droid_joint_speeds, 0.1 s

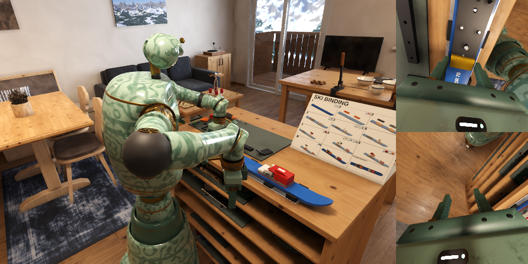R joints 32 108 -32 143 119 -86 79, 282 -371 129, 0 0 -100, 17 98 0, 54. L joints 67 33 -72 127 118 -133 -104, 356 108 58, 0 0 -100, -87 -49 0, 60. Torso joints 300. Base. Camera 112 -943 653, 12 89 -44, 99 -15 -4

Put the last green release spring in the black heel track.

[0.00, 0.00, 0.00, 0.00, 0.00, 0.00, 0.00, 0.51, 0.09, 0.00, -0.01, 0.01, 0.09, 0.00, 0.04, 0.40, 0.000, 0.000, 0.000, 0.00]
